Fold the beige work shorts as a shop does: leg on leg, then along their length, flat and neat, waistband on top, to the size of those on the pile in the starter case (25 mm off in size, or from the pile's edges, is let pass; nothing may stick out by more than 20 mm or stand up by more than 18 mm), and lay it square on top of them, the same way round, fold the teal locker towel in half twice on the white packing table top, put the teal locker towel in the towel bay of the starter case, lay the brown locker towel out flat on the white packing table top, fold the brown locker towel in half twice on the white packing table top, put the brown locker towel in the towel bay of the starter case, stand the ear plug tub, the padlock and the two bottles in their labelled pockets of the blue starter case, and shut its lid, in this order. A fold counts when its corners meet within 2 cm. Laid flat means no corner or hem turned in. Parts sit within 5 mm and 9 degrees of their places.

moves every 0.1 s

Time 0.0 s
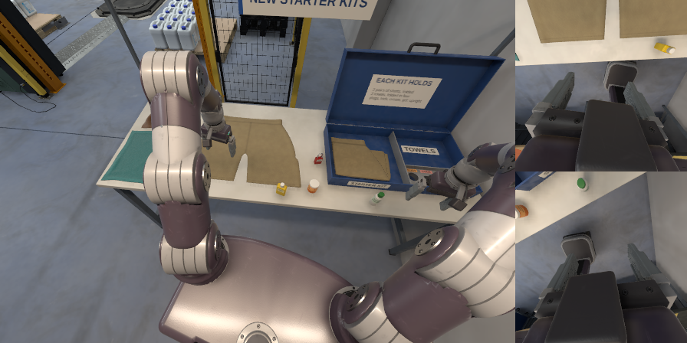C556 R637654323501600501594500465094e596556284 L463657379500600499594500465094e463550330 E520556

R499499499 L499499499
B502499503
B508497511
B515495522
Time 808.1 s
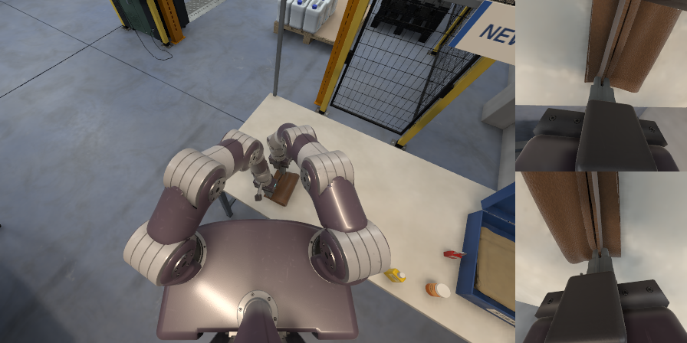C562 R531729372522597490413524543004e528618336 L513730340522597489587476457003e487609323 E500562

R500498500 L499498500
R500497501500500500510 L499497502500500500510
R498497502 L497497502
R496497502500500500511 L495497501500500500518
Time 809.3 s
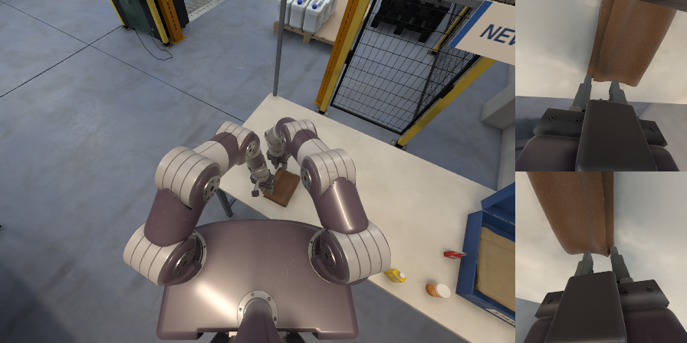C562 R528722374521597490413523543038e527613336 L510722341521597490587477457038e485602324 E500562

R504484497501500503500 L504485496502500504500
R505484496502500505500 L505485496502500505500
R507485495503500506500 L507485496503500506500
R508486495503501506505 L508486495503500506505
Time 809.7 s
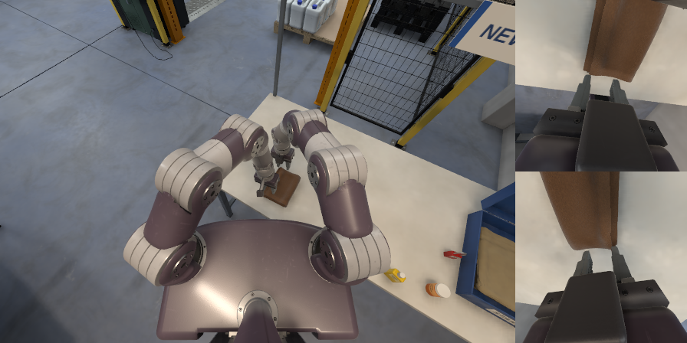C562 R531715372513599494411514543043e530603336 L512716340513599494589485456043e489595322 E500562

R508487495502500506500 L510488494503500506500
R509489495502500505500 L509490494502500505500
R508492494502500504500 L508492495502500504500
R507494495502500503500e509494495 L507494496502500504500
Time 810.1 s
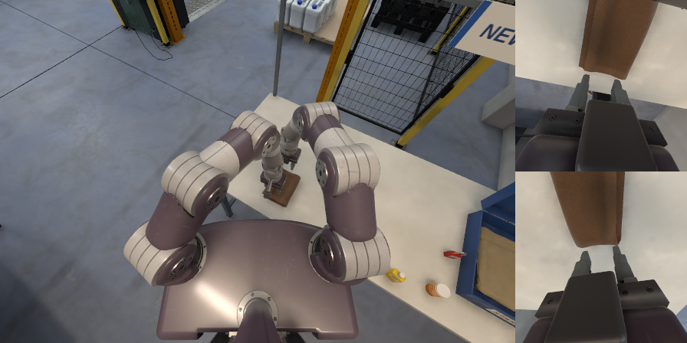C562 R534711370506600498410506544043e535595335 L516712338506600498589493456043e496589320 E500562

hold
R501498499
L499499499
hold
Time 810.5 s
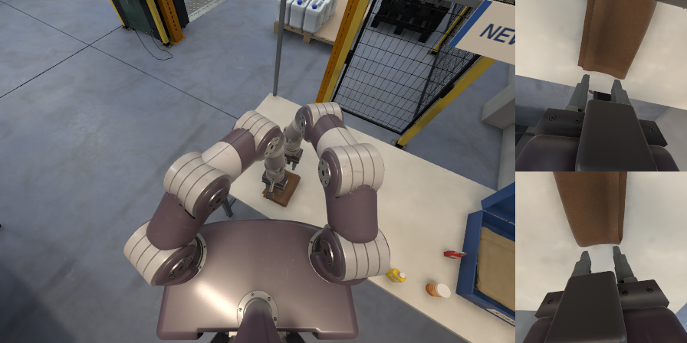C562 R535711370505600498410506544043e537595334 L517711338505600498590495456043e497589319 E500562

hold
hold
hold
L499499499
R499499499
hold
L499499499
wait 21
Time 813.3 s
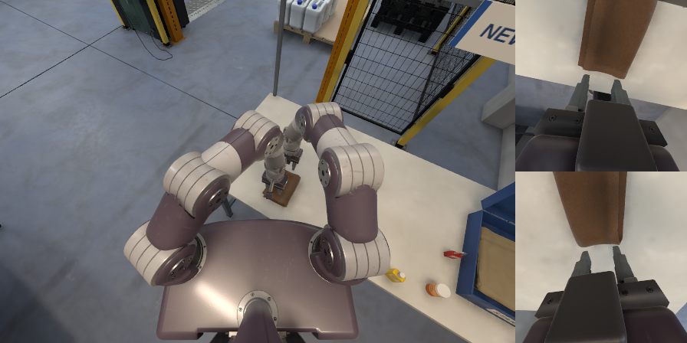C562 R535711370505600498410506544043e536595334 L517711338505600498590495456043e497589319 E500562

R497502500500501501497 L497502500500500500497
R495505501500501501492 L495505501500501501500
R494507502500501501500 L494508502500501501495
R493508502501501501493 L494510502501501501489
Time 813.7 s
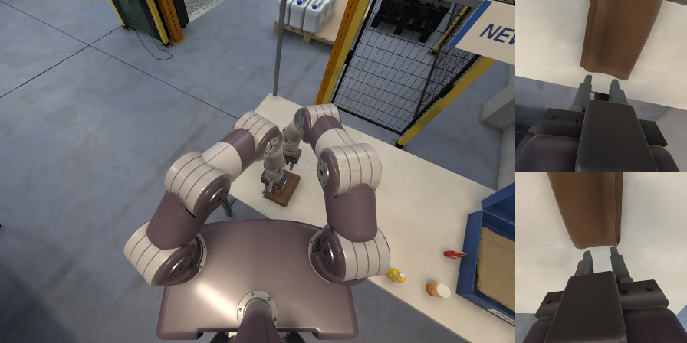C562 R534713371504600498411505545035e536597335 L515714339504600498589495455035e497591320 E500562

R492510502501501501500 L493511502501501501500
R492511503501502502493 L493511502501502501492e501510507
R493512502501502502500 L493512502501502501500e502511507
R494513503501502501493 L494514502501501501493
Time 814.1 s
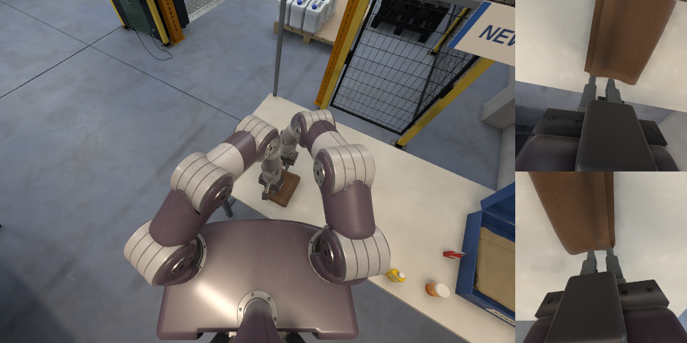C562 R531719373502600499412502547021e535603335 L513720340502600499588497453021e497596323 E500562

R494513502501502501500 L495514501501501502500
R494512502 L496513502501502502500
R496513501501501501500 L496514501
R497513500 L497513500
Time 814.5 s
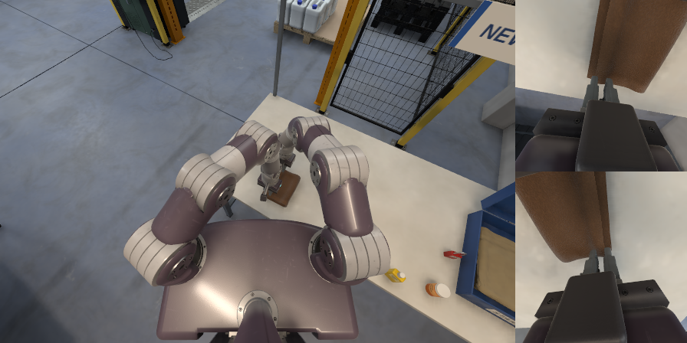C562 R528725374501600499413501549014e534609336 L511726341500600499587500451014e497602324 E500562

R497512500 L497512500
R497511500 L498511500
R498509500 L498510499
R499507500 L499507500
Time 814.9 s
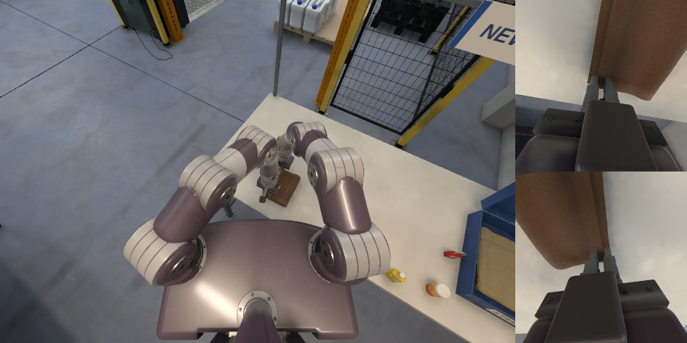C562 R528730374500600499413501549014e534615336 L510731341500600499587500451014e497607324 E500562

R500504499 L499504499
hold
hold
hold
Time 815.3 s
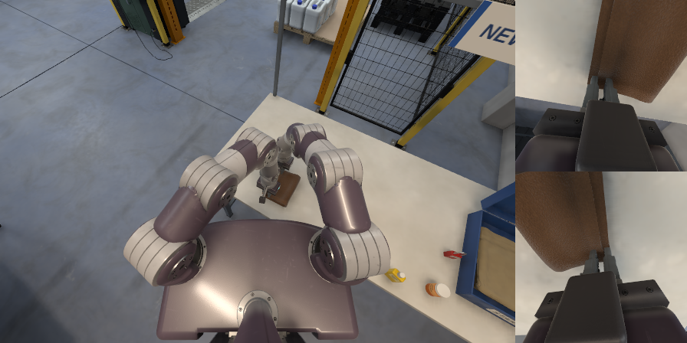C562 R528731374500600500413500549014e534616336 L510732342500600499587500451014e497608324 E500562

R499497499 L500497499
R499493499 L500494499
R500491499 L499491499
R500489499500500500503 L499489499501500500503
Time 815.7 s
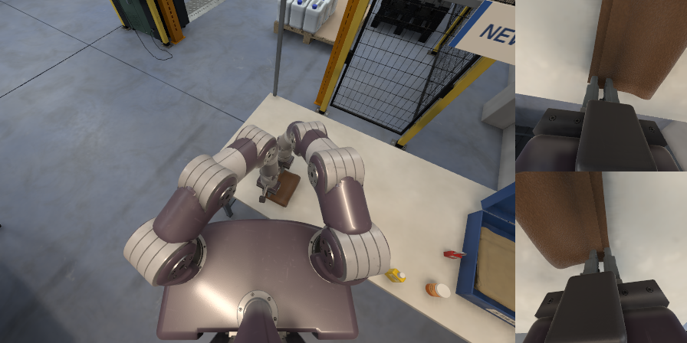C562 R528728374500600500413500549014e533613336 L510730341500600500587500451015e497606324 E500562

R500488499 L500489499
R500487499500500500511 L500488499500500500511
R500487500 L500487500
R501487500500500500510 L501487500500500500510
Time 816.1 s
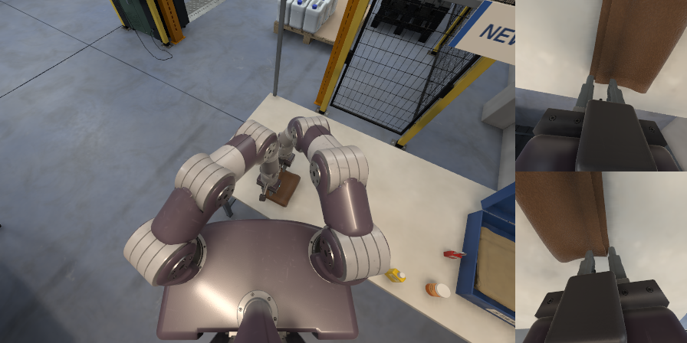C562 R528723375500600500413500549038e534609336 L510724342500600500587500451038e497601324 E500562

R502487501 L502487501
R503488501500500500509 L503488501500500500509
R503489501 L503489501
R503490501500500500505 L503490501500500500505
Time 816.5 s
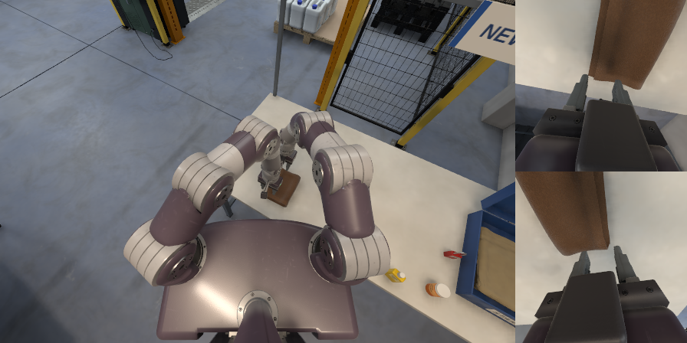C562 R529718375500600500413500549052e535604336 L511720342500600500587500451052e497597323 E500562

R503491502 L503491501
R503493501 L502492500
R501495500 L501496500
hold
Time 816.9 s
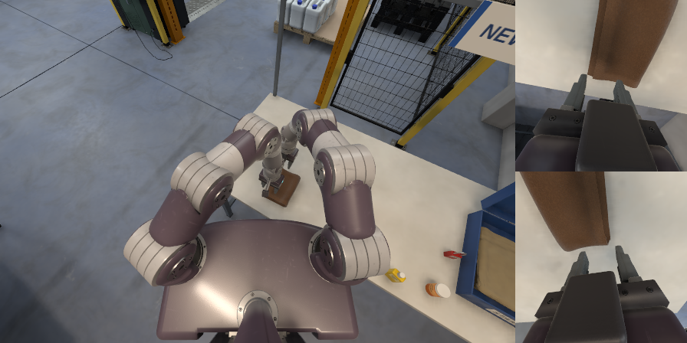C562 R530716376500600500413500549052e536602336 L513717343500600500587500451052e497594323 E500562

L499499499
hold
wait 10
B499499500
B494492500
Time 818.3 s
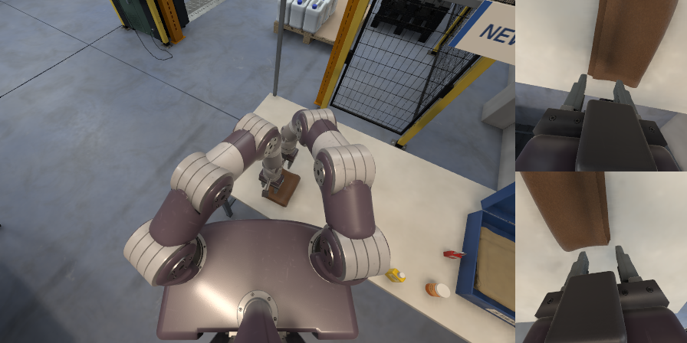C562 R531716376500600500413500549052e536602336 L513717343500600500587500451052e497594323 E500562

B486481500
B478470501
R505498496 B475466501
B477470501
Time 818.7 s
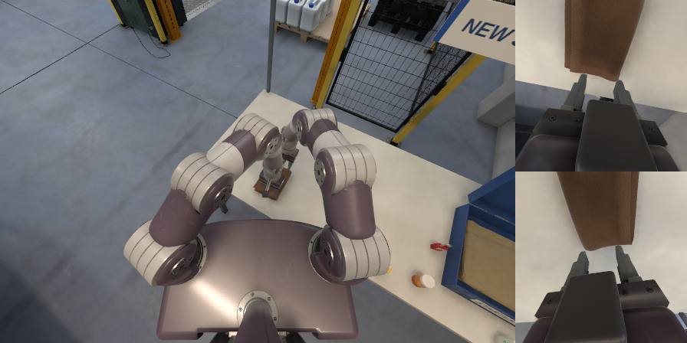C562 R530716376500600500413500549052e533601337 L512717343500600500587500451052e495594324 E500562

B485480500
hold
hold
hold
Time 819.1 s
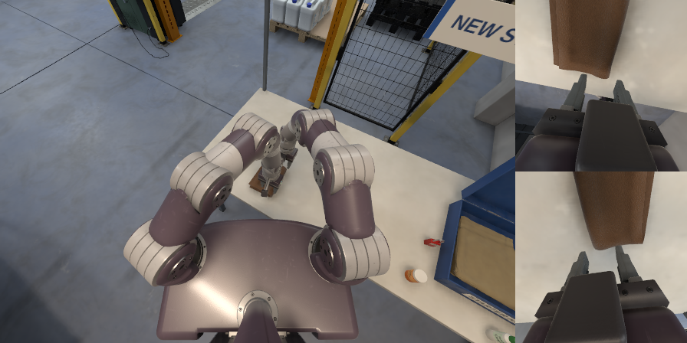C562 R530716376500600500413500549052e536602335 L512717343500600500587500451052e497594323 E500562

hold
hold
hold
hold
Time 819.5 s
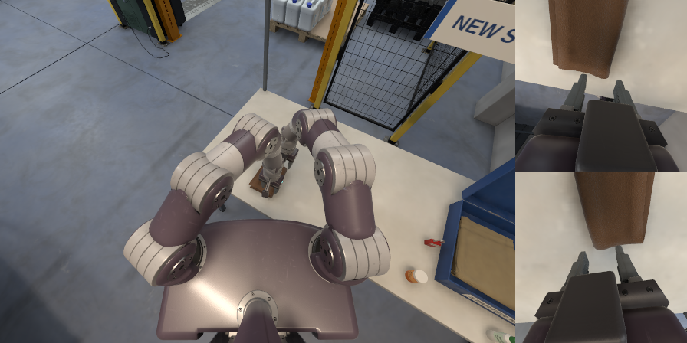C562 R530716376500600500413500549052e535602336 L512717343500600500587500451052e496594323 E500562

hold
hold
hold
R500500498501500501500 L500501499501500501500
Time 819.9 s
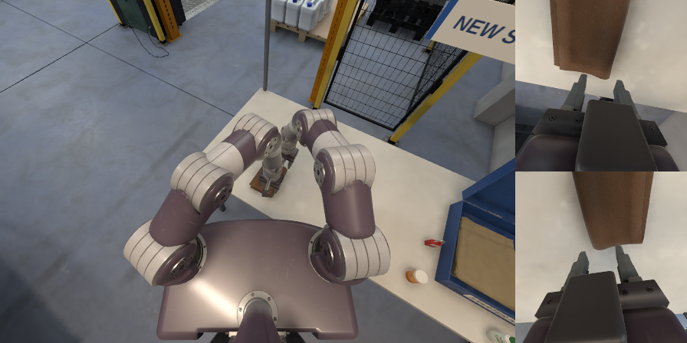C562 R531716376500600500413500549052e536602336 L513717343500600500587500451052e497594322 E500562

R500502497501500502500 L501502499501500502500
R500504498502500503500 L501504499502500503500
R500506499502500503500 L501506500502500503500
R499507498502499503500 L501507500502499503500
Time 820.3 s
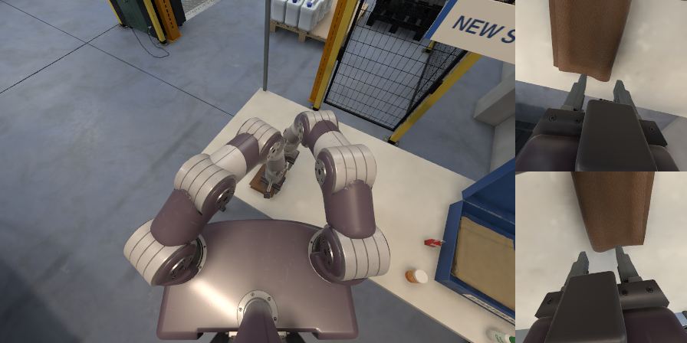C562 R530719376496600502413495549052e537603336 L513720343496600503587505451052e499597322 E500562

R499508498502499504503 L501508500502499504503
R499509498502499505500 L500509499502500505500
R500510498503500505500 L500510500503500504500
R500510498503500504500 L501510500503500504500
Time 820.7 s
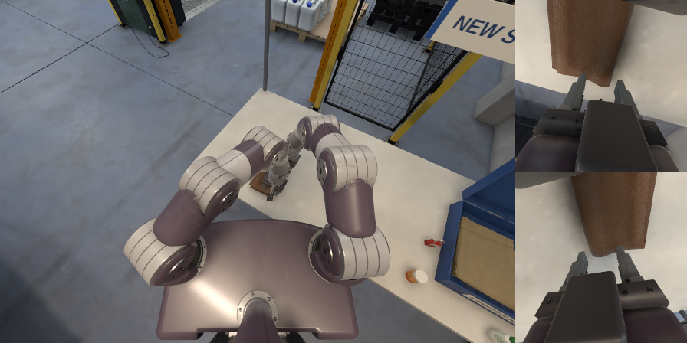C562 R530723375489599505413488548055e539606335 L513724343490599505587512452055e501602320 E500562

R499511498503499504500 L501510500503500504500
R499511499502499504500 L500511499503499503500
R500510499502500503500 L499511499502499502500
R499510499 L499510499501500501500
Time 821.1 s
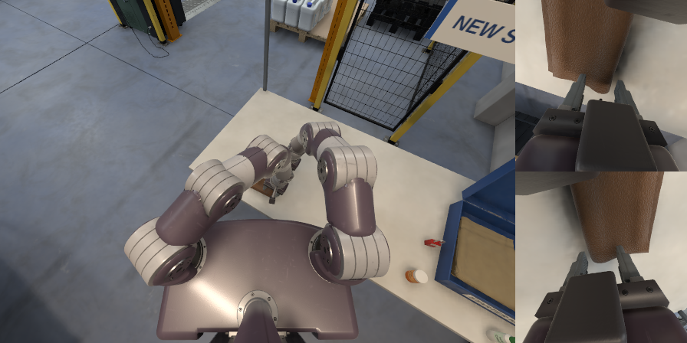C562 R531729375484598509414482547055e541612334 L514730344484598509587518453055e503608318 E500562

R499510499 L499510499
R499509499 L499509499
R499506500 L499507499500500500500
R499503499 L500504499
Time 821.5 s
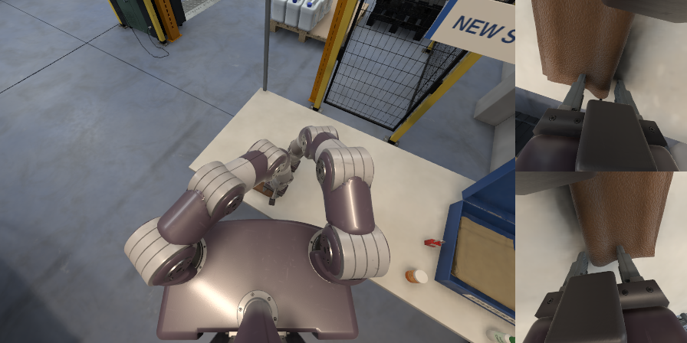C562 R530732375484598509414482547055e542616334 L514734343484598509586518453055e504613318 E500562

R499500499500500500495 L499501499500500500495
R498500499 L498499500
R497500500501500500494e500505495 L497499501501500500494
R497499501501500501500e500505493 L497499501501500501500
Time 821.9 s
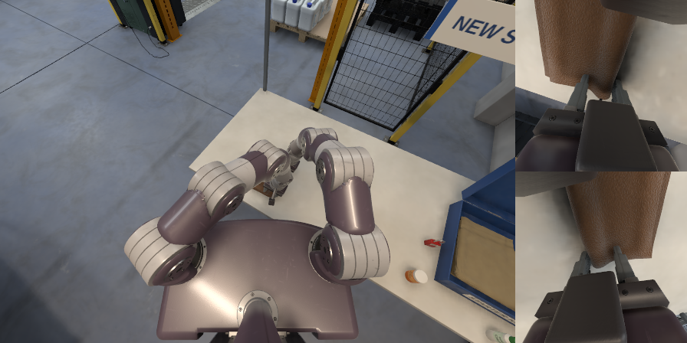C562 R530733375483598509414481547045e541617333 L513734344483598509586519453045e503613318 E500562

R497499500e500504495 L497499500
hold
L498500500
hold
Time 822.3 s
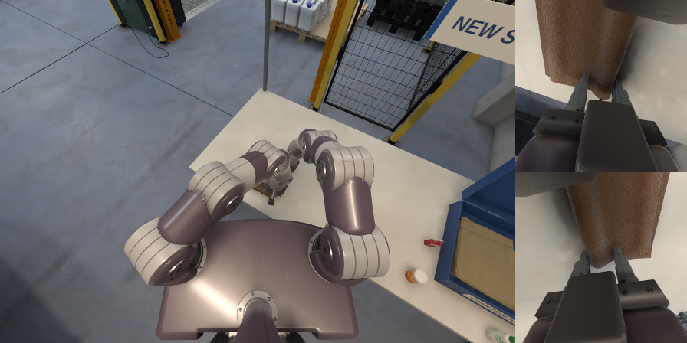C562 R529733376483598509414480547045e541618332 L512734344483598509586520453045e503613318 E500562

hold
R498499500500500500494 L498500499500500500494
R498499500500500499490 L498500500500500499490
R497499500 L497499500
